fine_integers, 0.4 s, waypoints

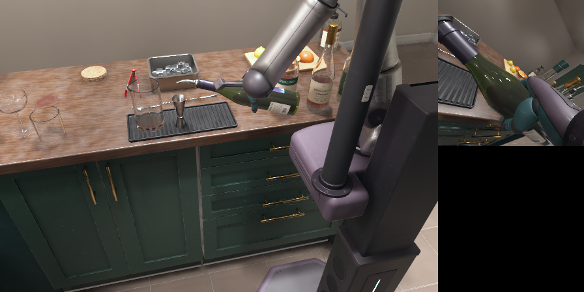R 340 208 124, 27 -16 -95, 90 -30 31, 49, tips 16 13 123, 21 76 125, 4 76 125, -13 82 122, -28 87 110. Camera -548 518 740, 74 -16 -65, -22 -98 0
33960,20760,12403,23181,16474,1875,4866,1615,1257,12334,2059,7645,12452,397,7602,12496,-1288,8212,12183,-2809,8700,10955

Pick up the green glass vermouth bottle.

34766,18759,12149,23065,16431,1675,3364,1415,4457,11734,2020,5851,12169,424,6743,12205,-1308,7754,12142,-2609,8500,10955
